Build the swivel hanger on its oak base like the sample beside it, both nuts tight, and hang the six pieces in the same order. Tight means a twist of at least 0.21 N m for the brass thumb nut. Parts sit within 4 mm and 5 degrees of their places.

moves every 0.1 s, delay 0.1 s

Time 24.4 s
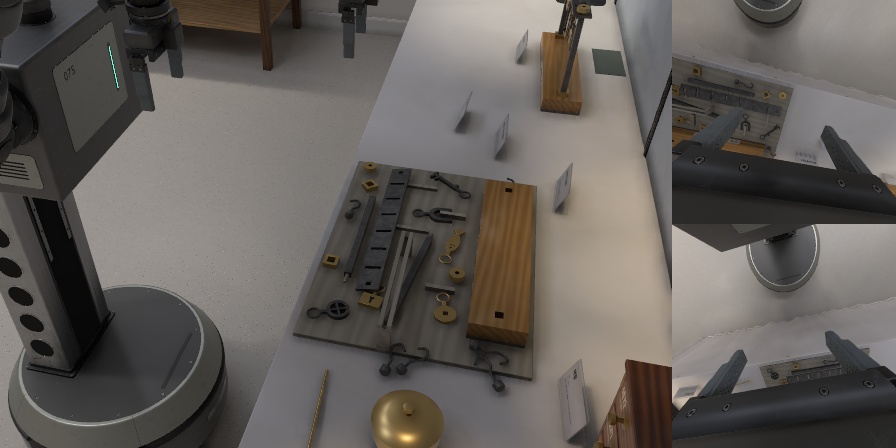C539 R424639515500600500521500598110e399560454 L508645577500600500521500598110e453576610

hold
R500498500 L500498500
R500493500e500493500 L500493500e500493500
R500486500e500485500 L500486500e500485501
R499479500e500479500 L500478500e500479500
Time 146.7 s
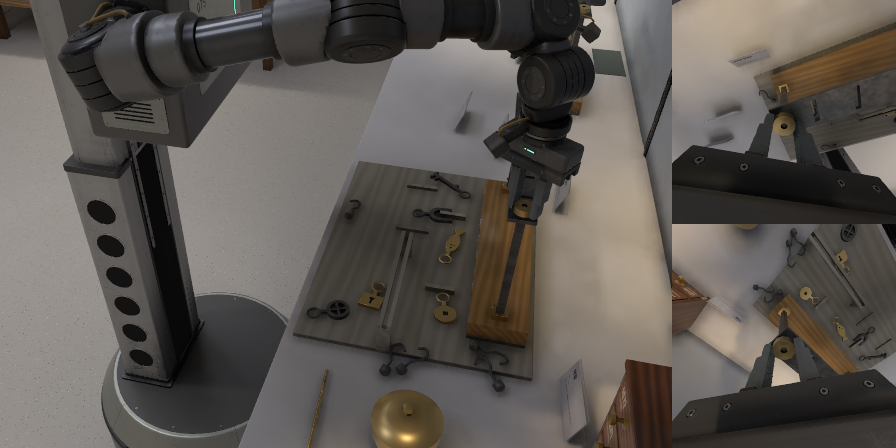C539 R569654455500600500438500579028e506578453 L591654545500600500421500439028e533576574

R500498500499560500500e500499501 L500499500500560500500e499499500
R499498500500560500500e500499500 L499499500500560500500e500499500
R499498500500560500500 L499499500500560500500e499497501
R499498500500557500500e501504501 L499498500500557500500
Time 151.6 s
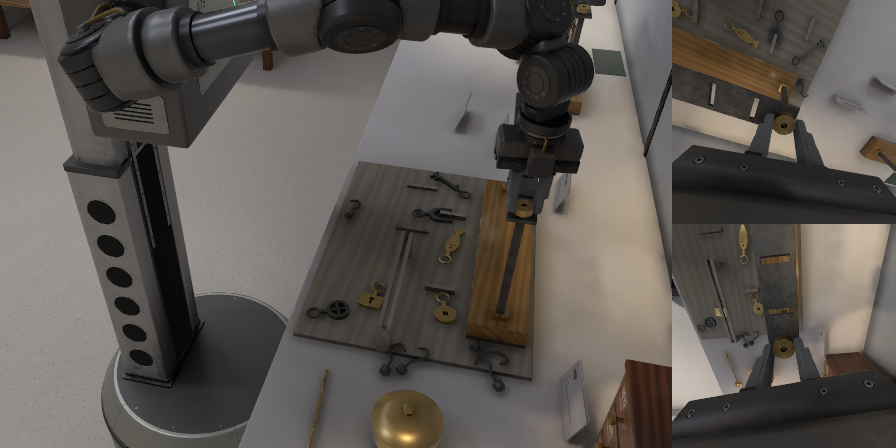C539 R569654455500600500598500480028e505575453 L591654545500600501520499598029e533578573

R500500500499560500500e501504500 L500499501500560501500e499499500
R499500500499560500500e500500499 L500499500500560500500e500500499
R499500499499560500500e500499499 L500499500500560500500e500500501
R499500499500560500500e500499499 L499499500500560500500e500500500
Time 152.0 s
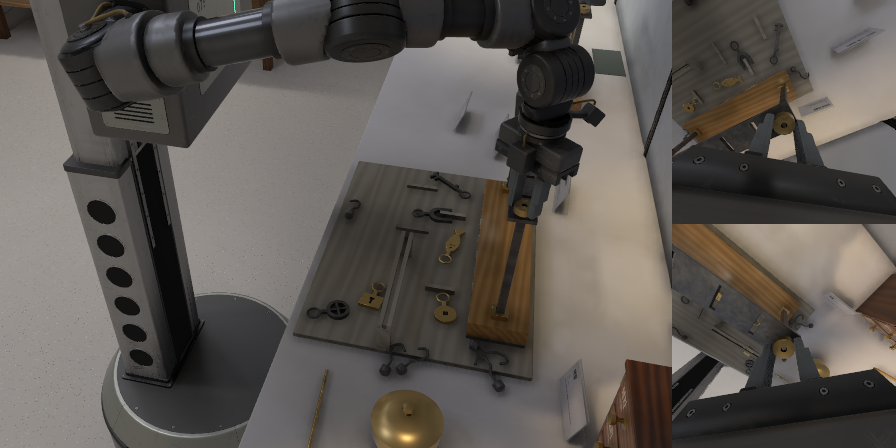C539 R569654455500600500551500414028e506578453 L591654545500600500586500551029e533576574

R500500500500560500500e500499500 L500499500500560500500e500500500
R500499500499561500500e500500501 L500499501500561500500e500499500
R500499500499560500500e500500501 L500499501500560500500e499499499
R499499499500560500500e500500500 L499499500500560500500e500500499
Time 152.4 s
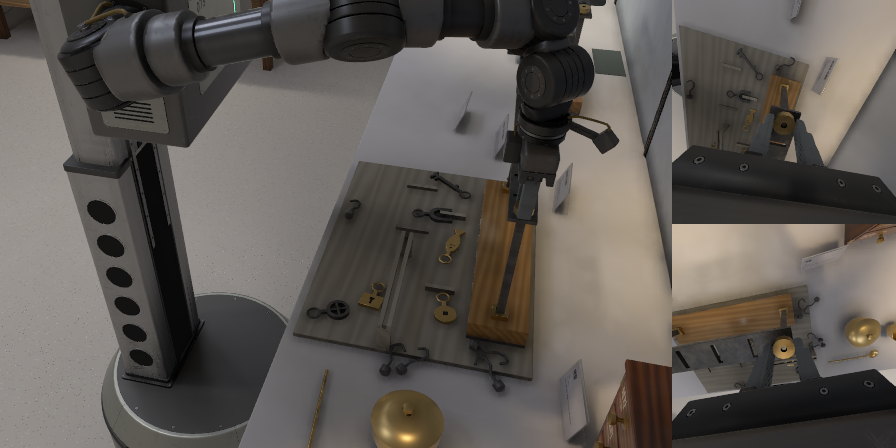C539 R569654455500600500471500404028e506578452 L591654545500600500596500470029e533576574

R499499499500560500500e500499500 L499499500500560500500e500500499
R499499500500560500500e500500501 L500499500500560500500e500499499
R499499500499561500500e500500501 L500499501500560500500e500500499
R499499500499561500500e500500501 L499499500500561500500e500500500
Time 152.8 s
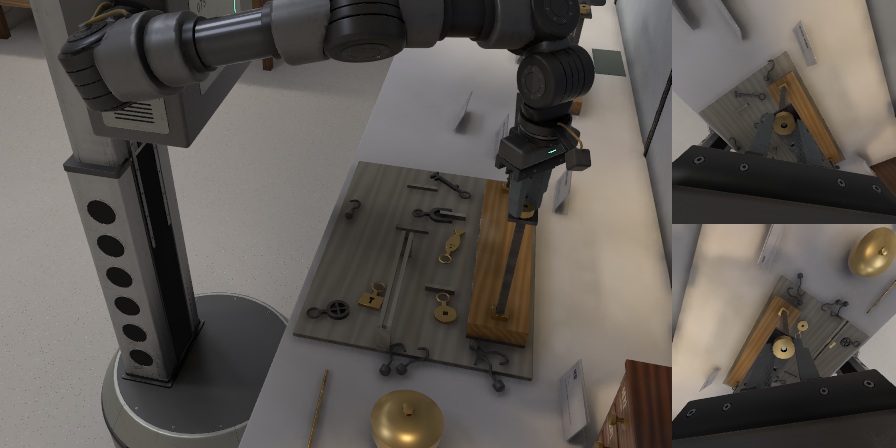C539 R569654455500600500410500456028e506578452 L591654545500600500543500410029e533576574

R499499499500560500500e500499501 L499499500500560500500e500499500
R499499499500561500500e500499500 L499499500500561500500e499499499
R499499499500561500500e500499500 L500499499500560499500e500500499
R499499500500561500500e500500501 L500499500500561500500e500500500
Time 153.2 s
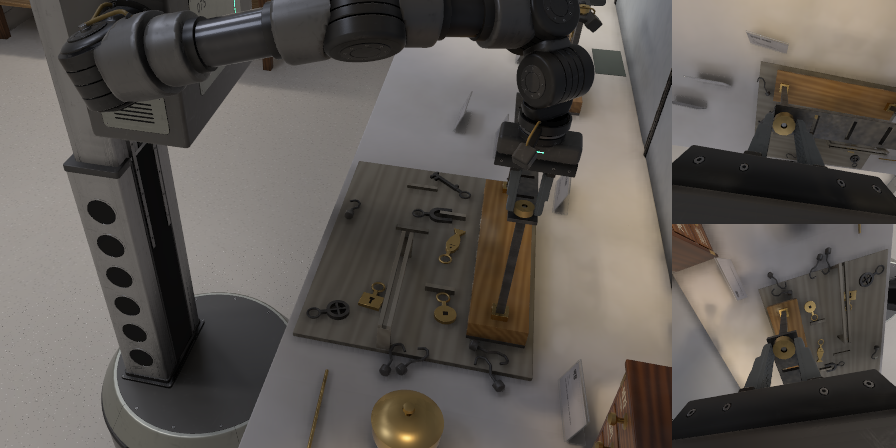C539 R569654454500600500407500537030e506578452 L591654545500600500462500407030e533576574

R500500501500561500500e500500501 L499499500500561500500e500500499
R500500501500557500500e500500500 L499500500500557500500
R500500500500538500500 L500500500500538500500e500498500
L499500500500517500500
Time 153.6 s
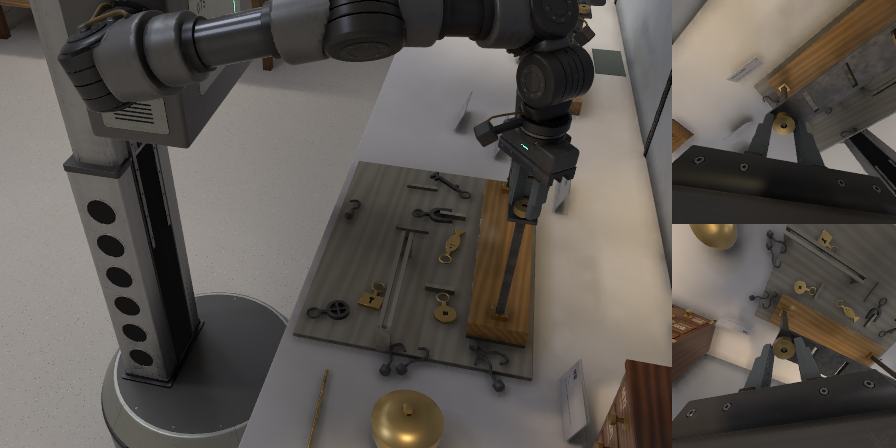C539 R569654455500600500464500593030e506577453 L591654545500600500407500464030e533576574

hold
R500500500500501500504
hold
hold
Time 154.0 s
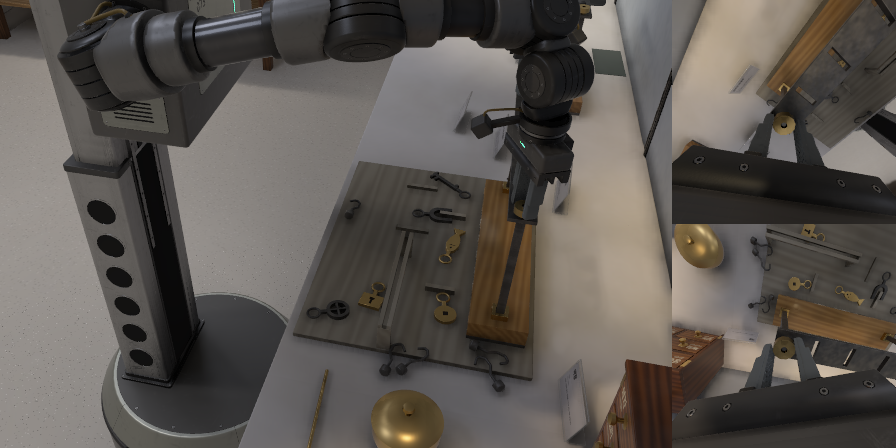C539 R569654455500600500478500597029e506578453 L591654545500600500402500478029e533575575

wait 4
R501501500
R501502500
hold
L500500499
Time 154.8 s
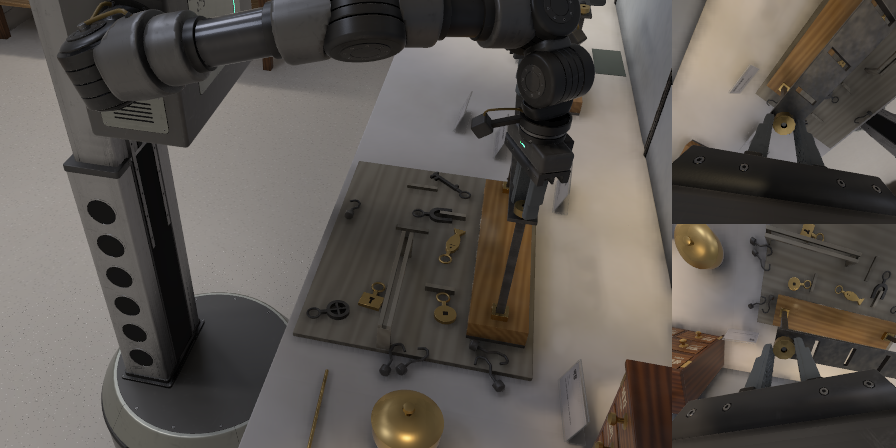C539 R569654455500600500478500598029e507578453 L591654545500600500402500478029e533575574

hold
hold
R501502500500514500500e500500499 L500500499500515500500e500502499
R501502500500526500500 L500500499500527500500
R500502499500522500500 L500500500500522500500
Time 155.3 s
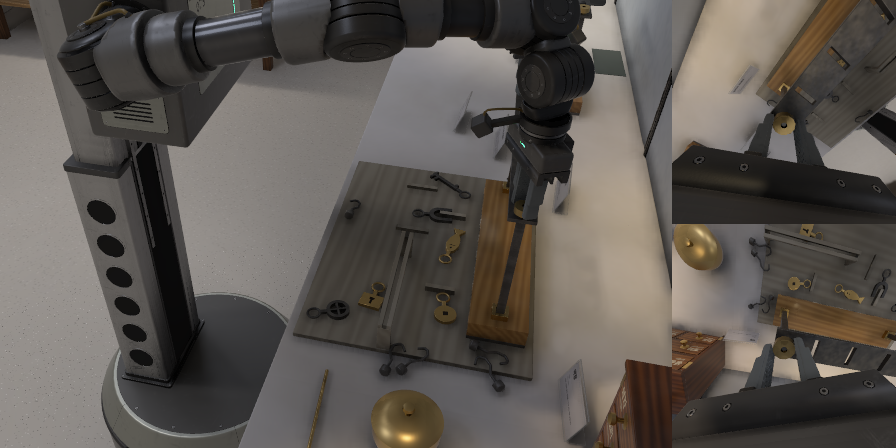C539 R569654455500600500484500599029e507578453 L591654545500600500401500484029e533576574

R500501499500510500504 L500500501500509500500
hold
L500500500500500500504
hold
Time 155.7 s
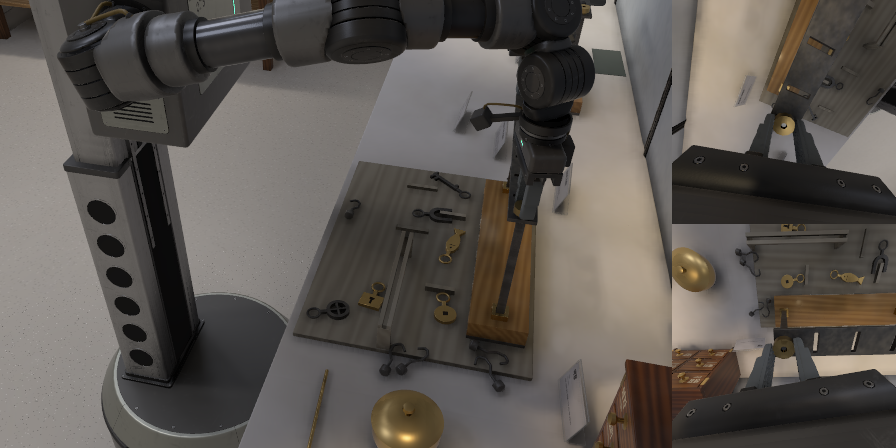C539 R569654455500600500503500600027e507579453 L591654545500600500400500505027e533575575

R500501500500501500504
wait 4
L501501500
hold
L501502500
hold
hold
R500501499500512500500e498496498 L501502500501511500500e501506496
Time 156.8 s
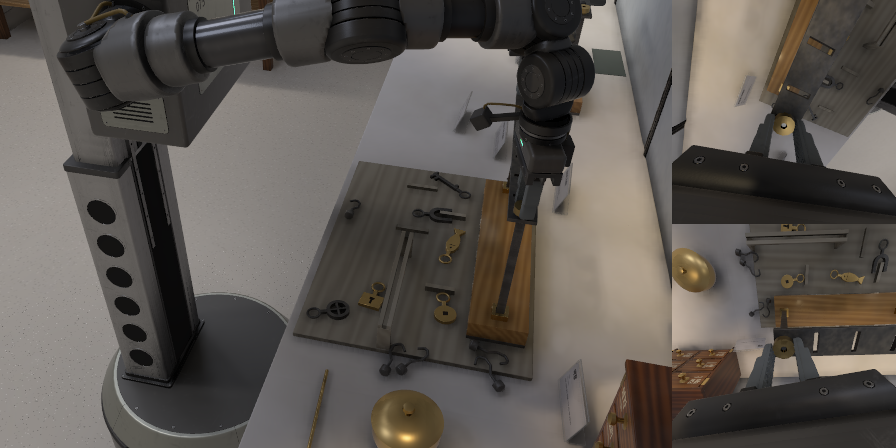C539 R569654455500600500503500600027e507579453 L591654545500600500400500505027e533575574

R500501499500522500500 L501502500501521500500
R500501500500520500500 L501502500500519500500
R500501500500509500504
L500501500500503500504
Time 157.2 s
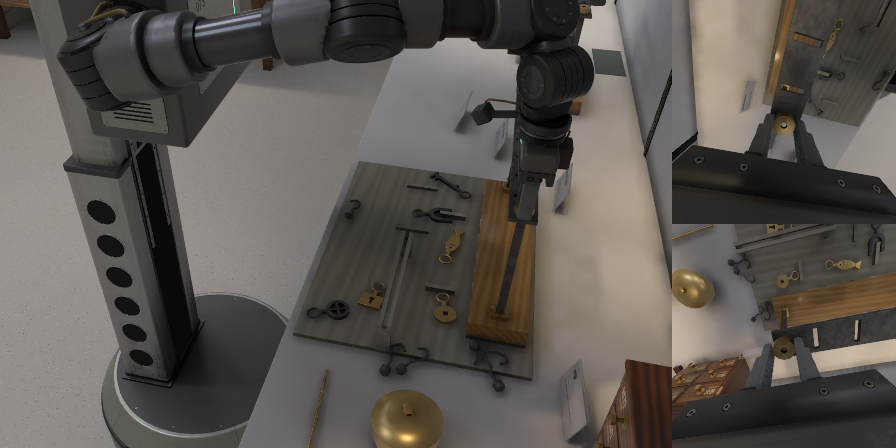C539 R569654455500600500522500598029e507578453 L591654545500600501403500522029e533576574

hold
hold
hold
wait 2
R501501499500501500513 L501501499500501500513
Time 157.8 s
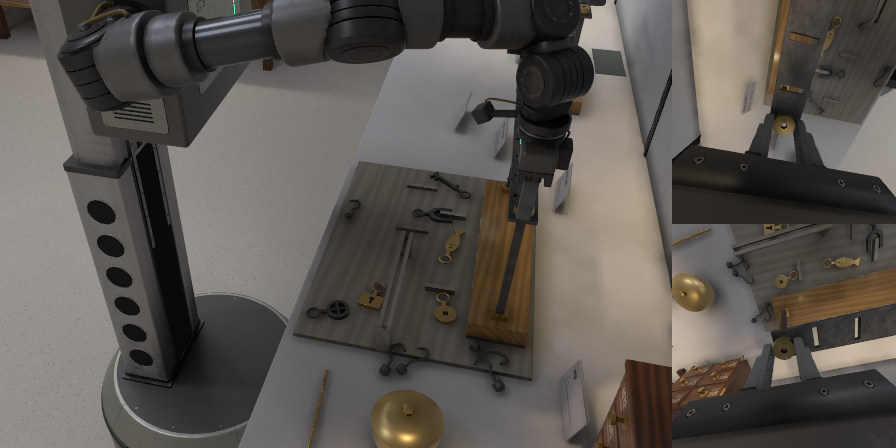C539 R569654455500600500524500597029e507578453 L591654545500600500403500524028e533575574

hold
L500500500500500500500
L500500500
R499499501
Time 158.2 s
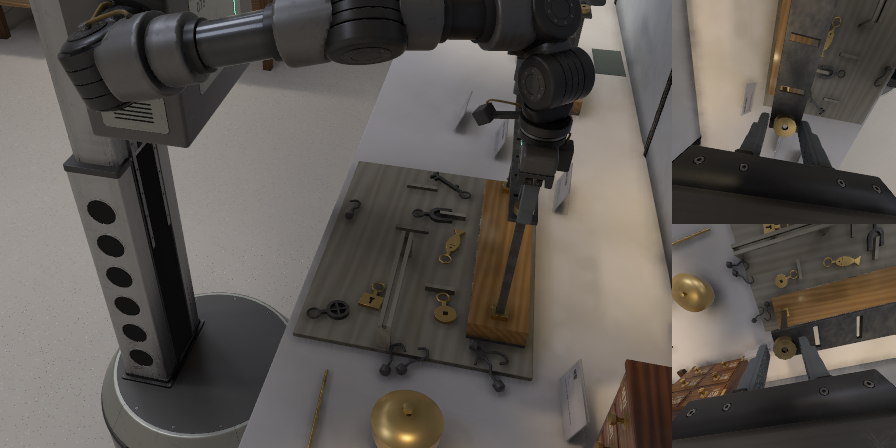C539 R569655454500600500524500597042e507579453 L591654544500600501403500525041e533576574

hold
hold
hold
hold
R499486500500499500500 L499486501500499500500
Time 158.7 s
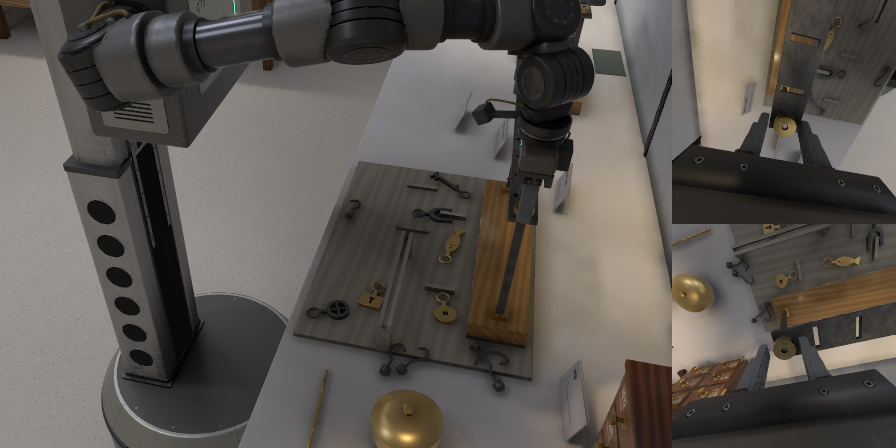C539 R569654454500600500524500597042e507579453 L591654544500600500403500525041e533576574

R498473500500497500500e494479506 L496473500500497500500
R490471498500490500500e487470494 L485472499500489500500
R479479496500480500500 L472483499500479500486
R468494492500467500500 L456499498500466500500
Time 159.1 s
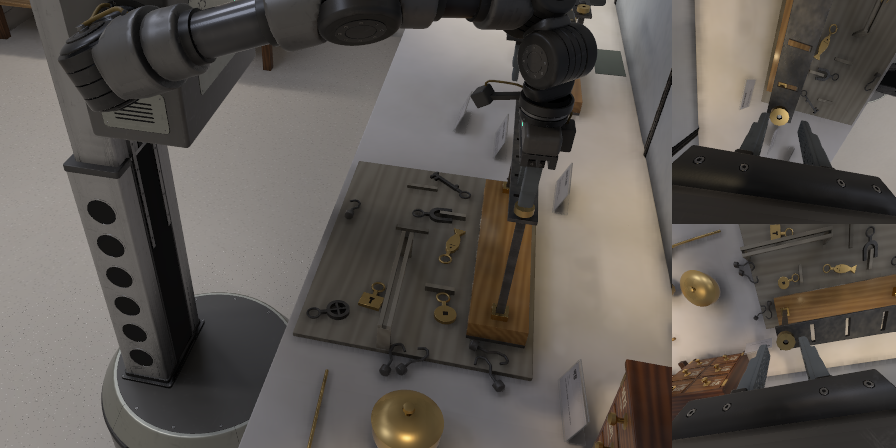C539 R567646454500600500515500599042e504572453 L588646544500600500401500515041e531571574

R461506490500457500500 L445510497500456500500
R457512489500454500500 L442515496500453500500
R458512490500455500500 L443515497500453500500
R458511491500456501500e476495463 L443516497500454500500e504507525
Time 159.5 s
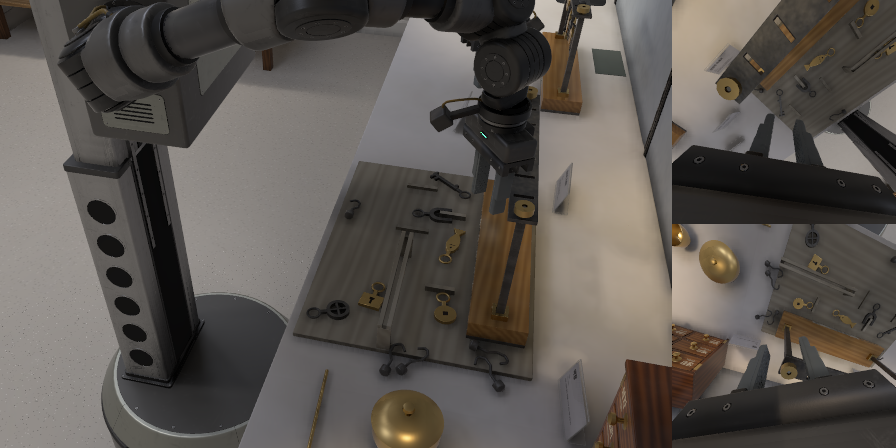C539 R552648450501600500459501591042e494563435 L567650543501600501409501458027e534569593

R458512491500456501500e478503463 L443518497499453501500e502504517
R457512490500454501500 L443521496499452501500e501502508
R455513488501451501500 L443529495500449501500e505513501
R453513488501449501500e473507465 L446536493500447501500e506517491
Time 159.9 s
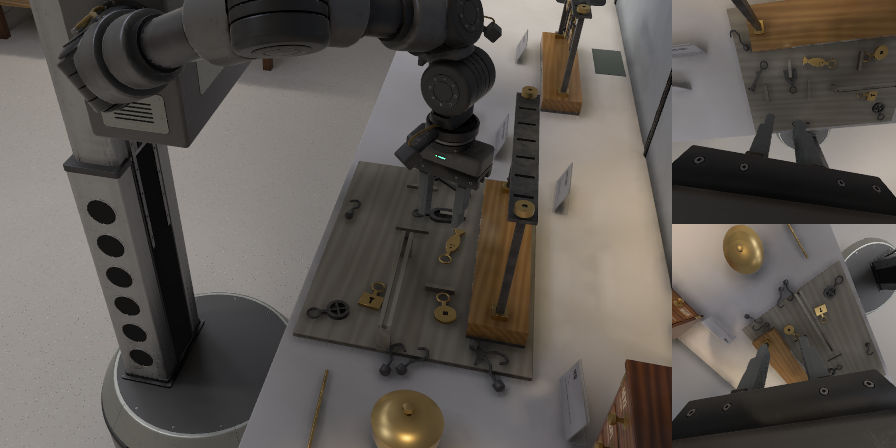C539 R535653446500600500413500549042e484562421 L544657542501600500454501411027e535571600

R452514488500448500500e472511465 L452545491500445501500e508522482
R452514488500448500500e472508469 L457551490499444501500e508530477
R452514488500448501500e471504474 L460555489499444501500e510541474
R452514489500448501500e472513471 L462556490499445501500e508548472
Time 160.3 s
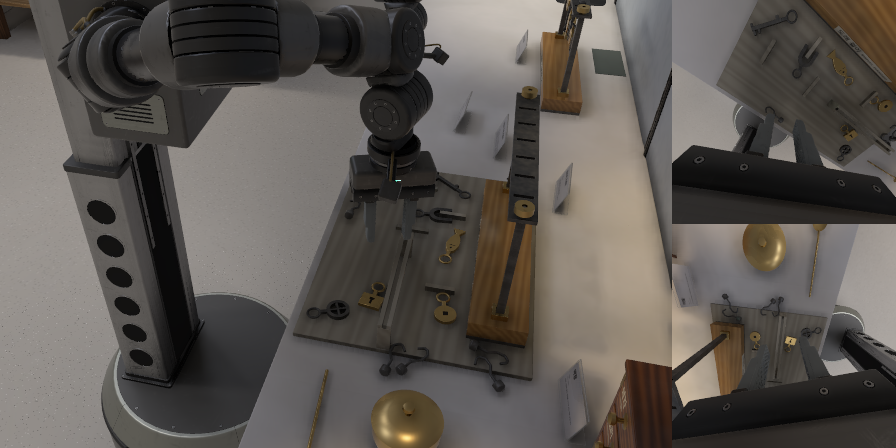C539 R515658442500600500402500479042e472565407 L526675539501600500527500404027e538580594

R452513489500448500500e471518471 L463556490500445500500
R453513489500449500500e470516473 L465554491500448500500
R455513488500451501500e471513478 L470549491500456500500
R460511490500456501500e474512482 L478542494500467500500
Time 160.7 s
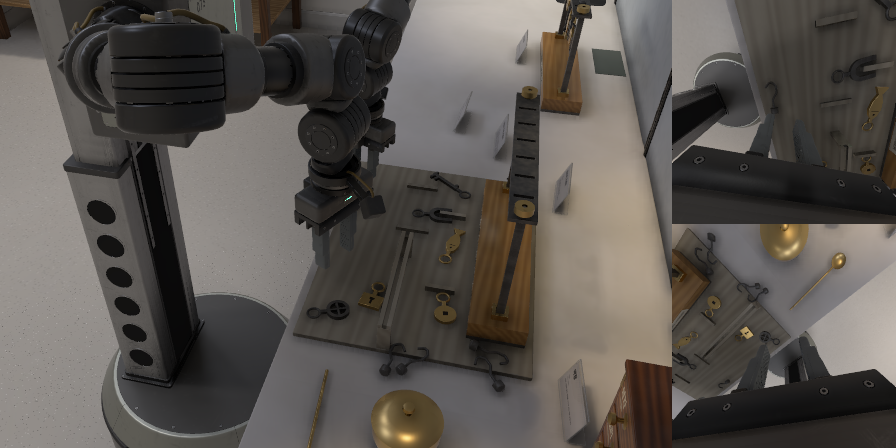C539 R496664437501600500440500420042e460570396 L511698535500600500584500446027e540600582

R470508494500468501500e480509487 L487535497500481500500
R482505497500480500500 L495526500499492500500
R492502499500491500500 L500514500
hold
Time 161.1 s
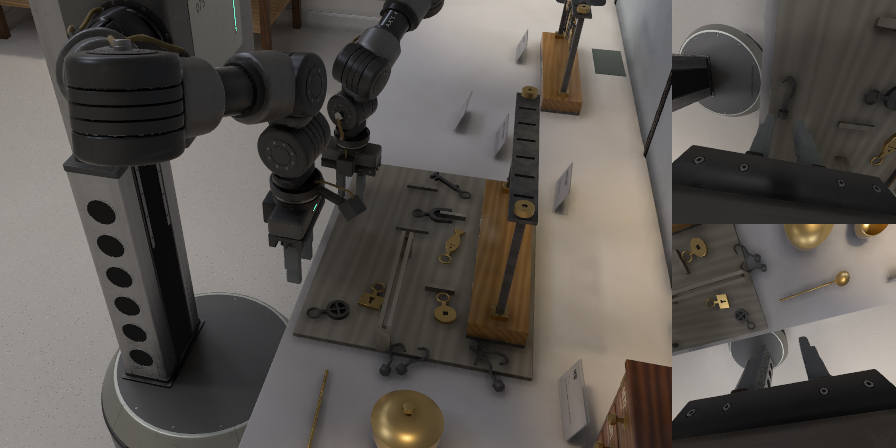C539 R486667435500600500476500403042e452574390 L506711534500600500595500468027e538614577

R500500500 L500500500500500500500
hold
hold
hold
L500508501500499500500
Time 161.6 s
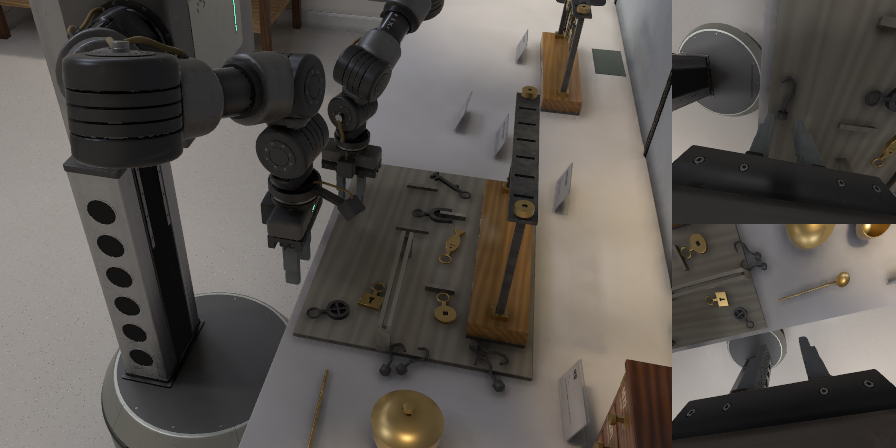C539 R485667435500600500477500403042e451574390 L506711533500600500595500468027e538615577

L499516501500498500500
L499520501500497500500
L499519500500498500500
L499515500
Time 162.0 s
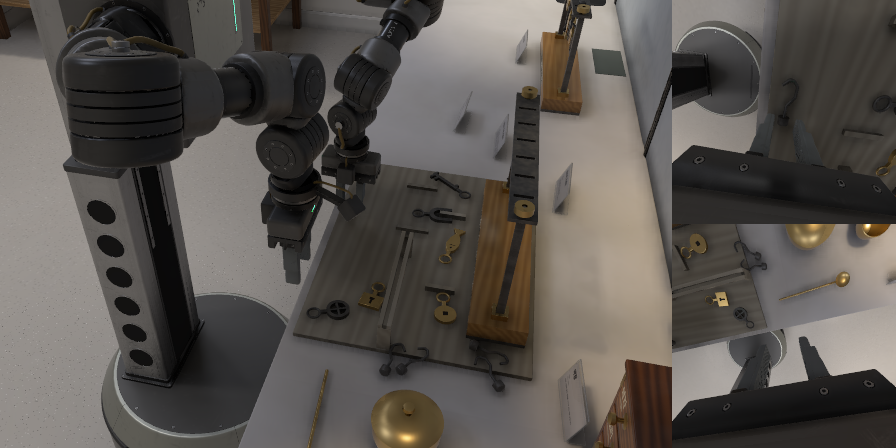C539 R485667435500600500477500403042e451574390 L506716534500600500596500471027e538619577

L499510501
L500505500
hold
L500500500
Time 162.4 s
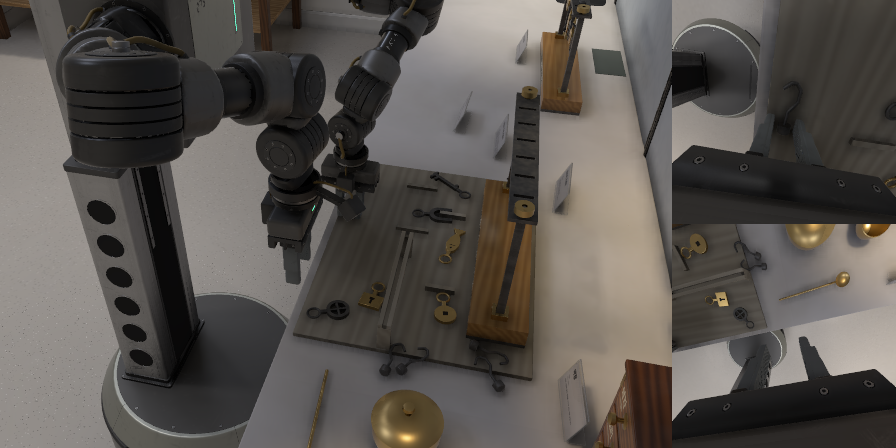C539 R485667435500600500477500403042e451574390 L506721534500600500596500471027e537623577

hold
L500500500500500500497
L500500500500500500496
hold
L500500500500500500497
hold
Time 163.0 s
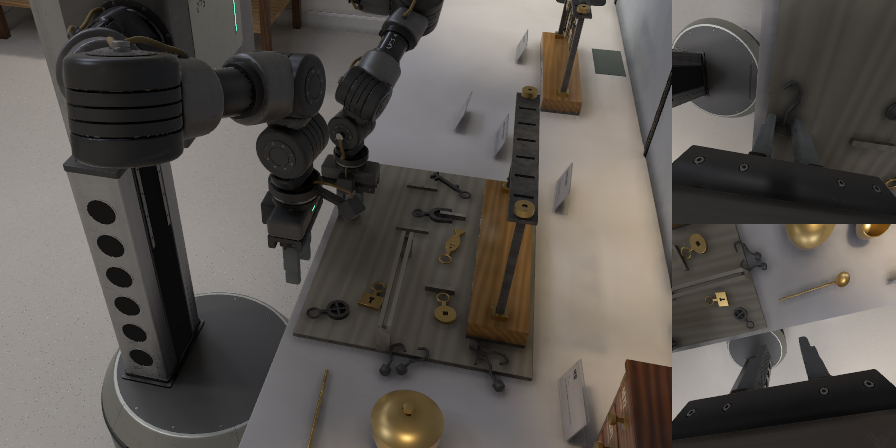C539 R485667435500600500477500403042e451574390 L506721534500600500596500471023e537623577

L500500500500500500497
hold
L500500501500500500497
hold
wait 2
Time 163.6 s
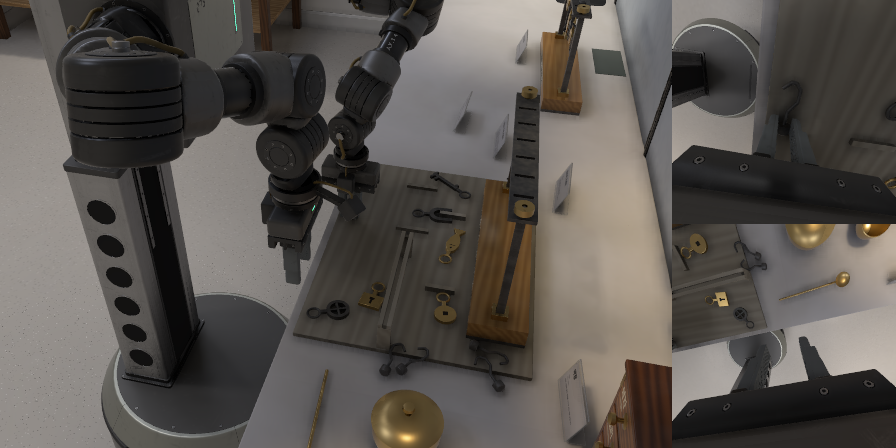C539 R485667435500600500477500403042e451574390 L506721534500600500596500471017e537623577

hold
L502486500
L506471499500503500500
L521461496500509500500
L535459494500515500500e506457511
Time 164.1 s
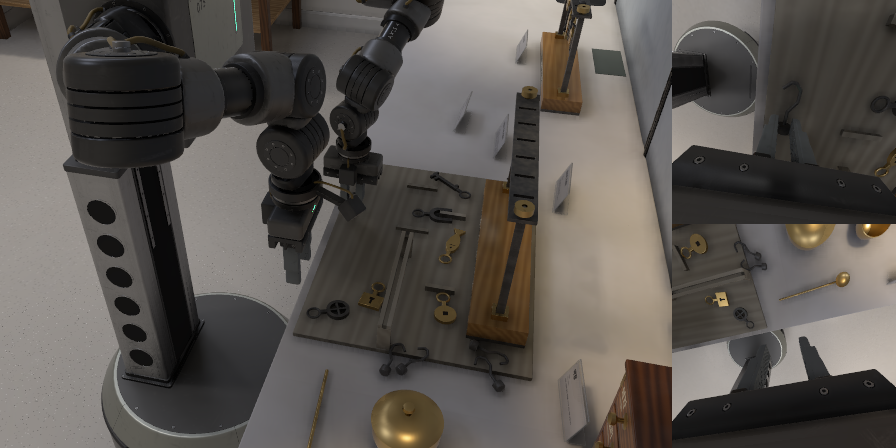C539 R485667435500600500477500403042e451574390 L508714534500600500595500468017e538619578

L547458493500520500500
L551459492500522500500
L554459491500523500500
L553459491500523500500
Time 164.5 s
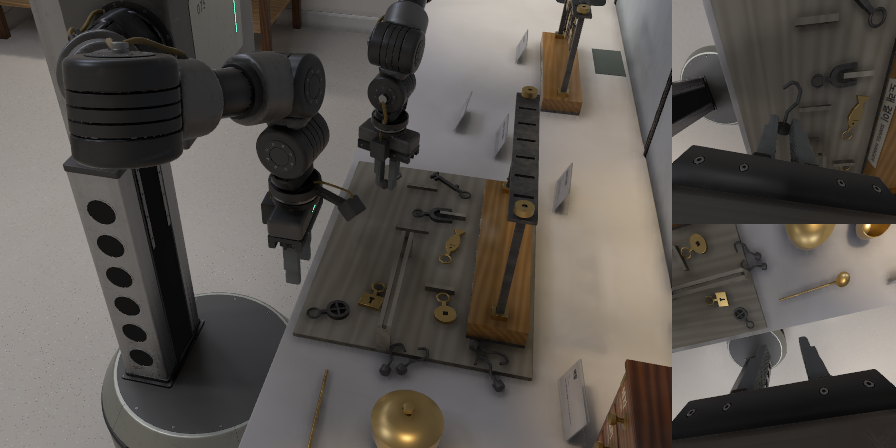C539 R485667435500600500477500403042e451575390 L526697530500600500583500444017e540602582

L552459492500523500500e495464498
L552459492500523500500
L553460492500523500500
L553460492500523499500
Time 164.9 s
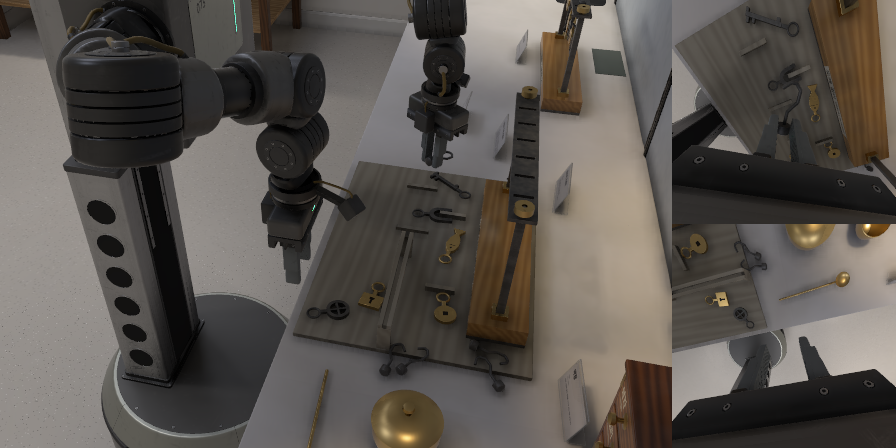C539 R485667435500600500477500403042e451574390 L548681527499600500561500421017e538588583

L552461491500522499500
L550463492500520499500
L541469492500513499500
L532475494
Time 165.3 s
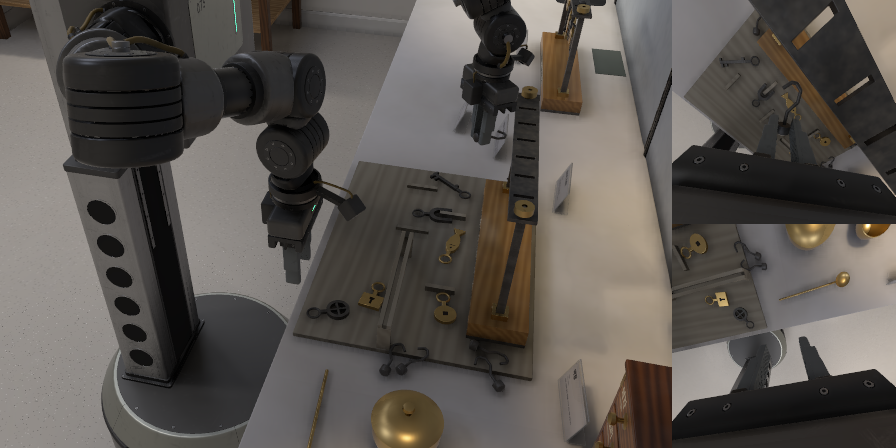C539 R485667435500600500477500403042e451574390 L568665524499600500536500407017e534579574

L518478496
L507478499500500500500
L503477500
L503476500500500500496
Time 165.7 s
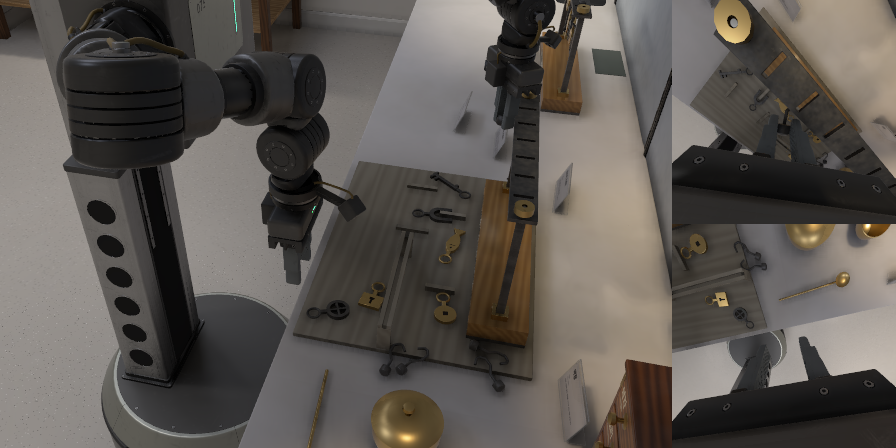C539 R485667435500600500477500403042e451574390 L574656522499600500534500406018e530576566

L504475499500500499508
L504474499
L503475499499498500500
L502478500498493501500
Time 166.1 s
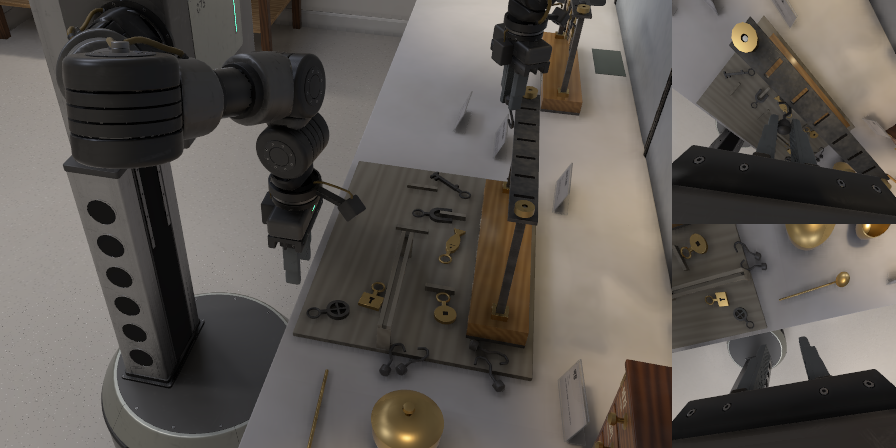C539 R485667435500600500477500403042e451574390 L576646522500600500534500406017e527572563

L501486501496479501500e501491510
L500494501493465502500e509495525
L500498501490455505500e513498535
L501500501488452507500e514502538
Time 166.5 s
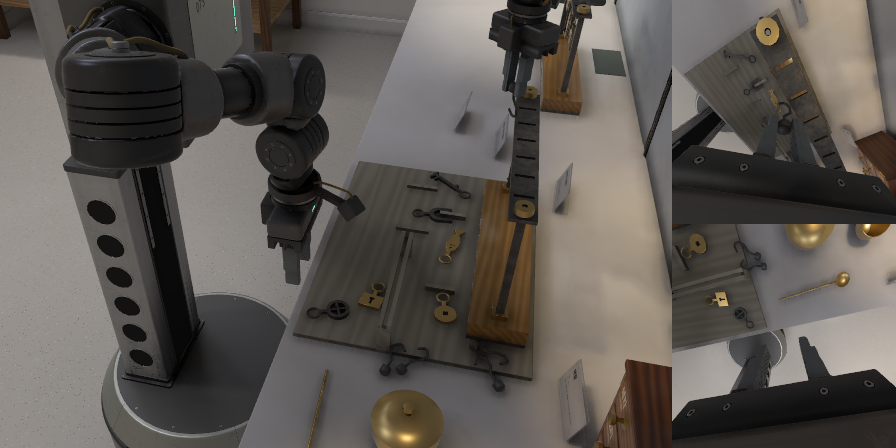C539 R485667434500600500477500403042e451574390 L576641521500600493564495423017e527568566

L501499501489452508500
L500499500490455509500e512508534
L500499500493467508500
L499501500495480505500e505502515
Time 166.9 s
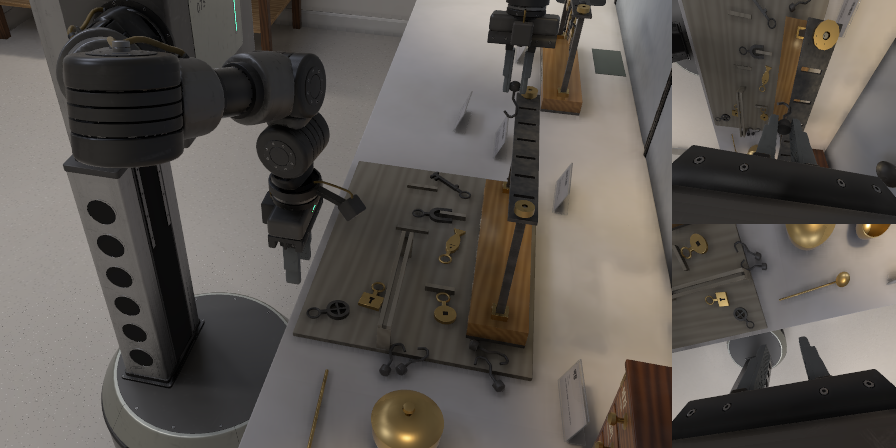C539 R485667435500600500477500403042e451574390 L577641522498597477597497477017e532570580

L499501500498491503500
hold
hold
L500500500
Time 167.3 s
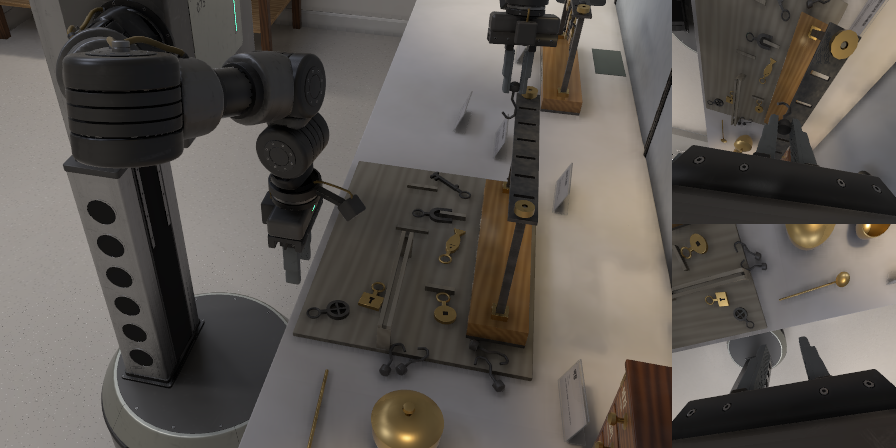C539 R485667435500600500477500403042e451574390 L576641522497597474599500489017e534571584

hold
hold
L509500499504495498500
L518500498507491497500
L522500495506492498500
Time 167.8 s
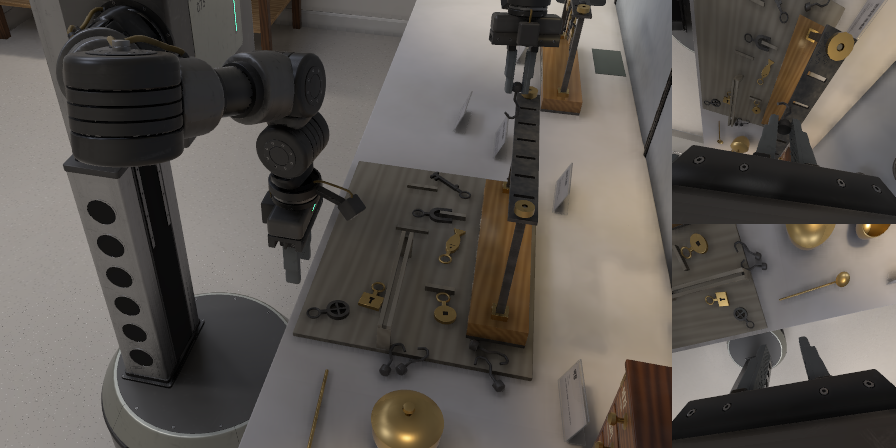C539 R485667435500600500477500403042e451574390 L579641522499597477600499493017e533571582

L520502494
L513506497
L505508500
L500510502
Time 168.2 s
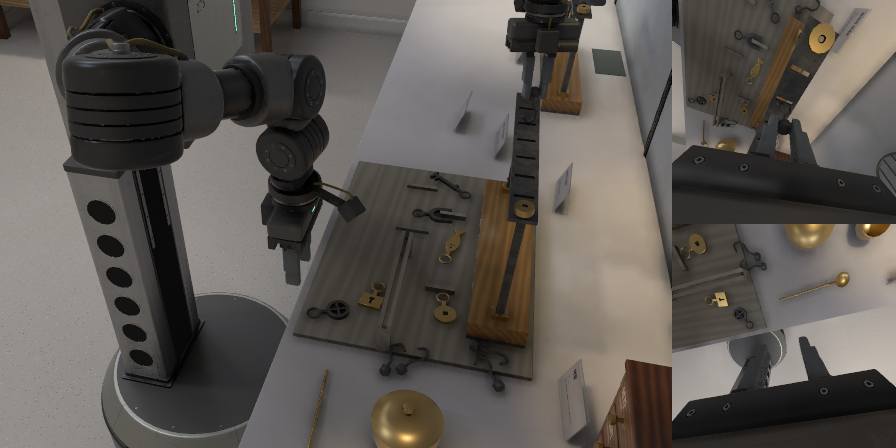C539 R485667434500600500477500403042e451574390 L585643520501598481600498498017e530574568

L499509501
L500506500
hold
hold
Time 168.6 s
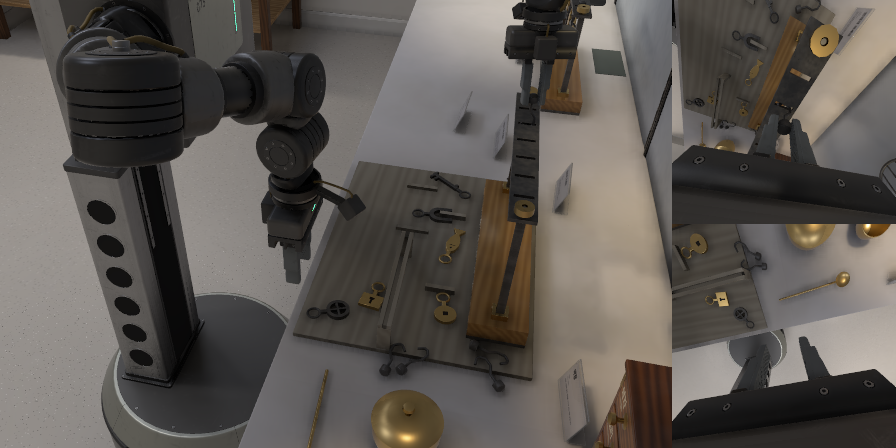C539 R485667435500600500477500403042e451574390 L585646520501598481600498498017e532576570

hold
hold
hold
L500508500
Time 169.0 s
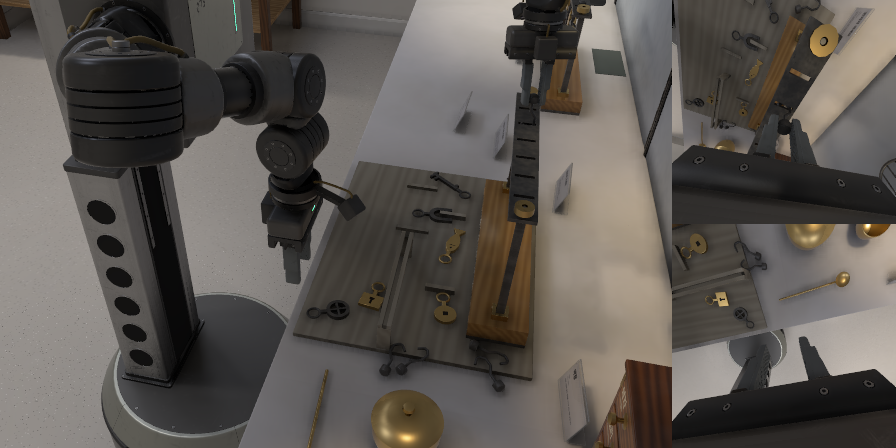C539 R485667435500600500477500403042e451574390 L585646520502598481600498498017e532576570

L500515500
L499521500
L500520500
L499516500
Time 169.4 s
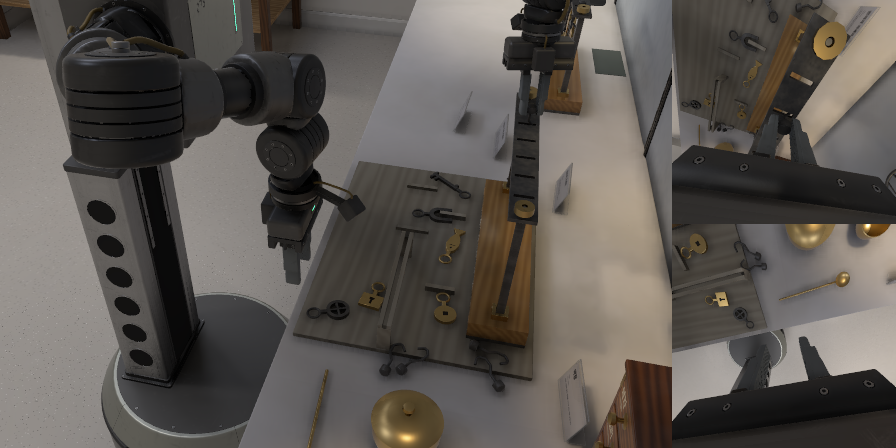C539 R485667435500600500477500403042e451574390 L585652520501598481600498498017e533579571

L499510500
L499504500
L499501501500500499510
L500501501500500500507
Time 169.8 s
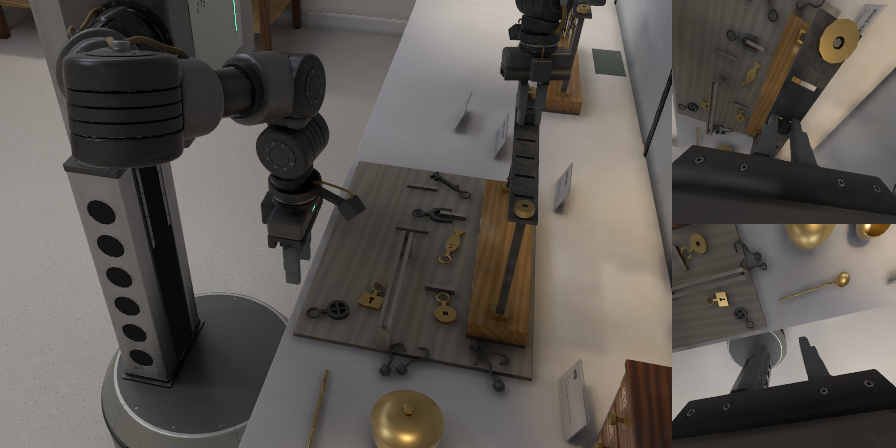C539 R485667435500600500477500403042e451574390 L585656520502598481600498498017e534582572

hold
L500501500
hold
hold
L499488501
